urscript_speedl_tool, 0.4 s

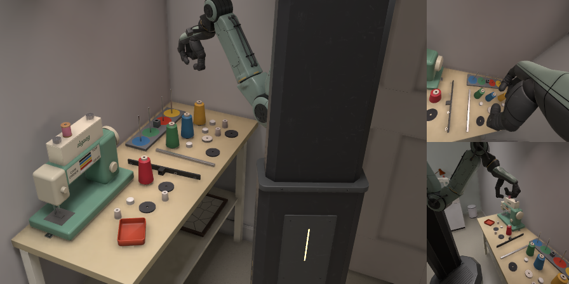R -70 676 1540, 0 100 0, -57 0 82, 21, tips 22 28 128, 23 84 130, 8 52 90, -13 48 80. Base. Camera 1102, 0 54 84, 100 0 0

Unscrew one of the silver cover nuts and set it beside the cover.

speedl(in_tool([0.000, 0.000, 0.000, 0.00, 0.00, 0.00]), a=5)
rq_move(208)
set_thumb([0.000, 0.000, 0.000])
set_index([0.000, 0.000, 0.000])
set_middle([0.000, 0.000, 0.000])
set_ring([0.000, 0.000, 0.000])
set_base([0.075, 0.007, 0.509])
